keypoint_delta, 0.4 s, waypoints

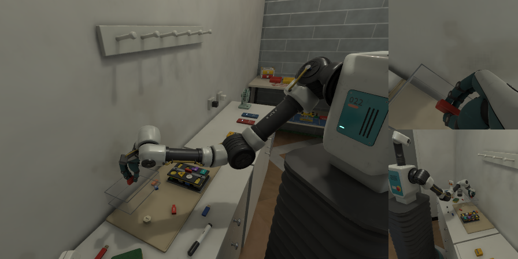R -260 511 610, 0 100 0, -88 0 47, 9, tips 15 32 124, 23 56 125, 7 56 125, -10 41 57, -21 41 52. Base. Camera 1487, -1 45 89, 100 3 0

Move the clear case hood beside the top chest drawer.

R501499500492499504509499495t501513496i499494498m499493497r500503498l500500500 B500500500
